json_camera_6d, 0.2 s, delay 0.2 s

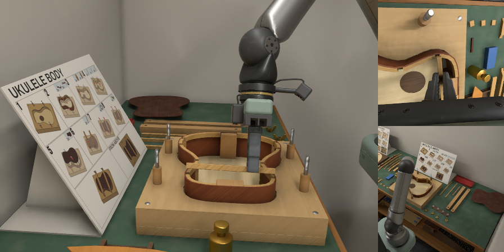R 120 75 725, -6 100 -3, -6 -3 -100, 7. Base. Camera 398, 1 -95 -31
{"arm": {"position": [0.120, 0.075, 0.725], "rotation": [0.996, 0.058, -0.060, -0.058, -0.034, -0.998], "gripper": 0.007}, "base": [0.000, 0.000, 0.000]}

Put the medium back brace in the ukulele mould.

{"arm": {"position": [0.120, 0.077, 0.726], "rotation": [0.996, 0.059, -0.060, -0.059, -0.034, -0.998], "gripper": 0.000}, "base": [0.000, 0.000, 0.000]}
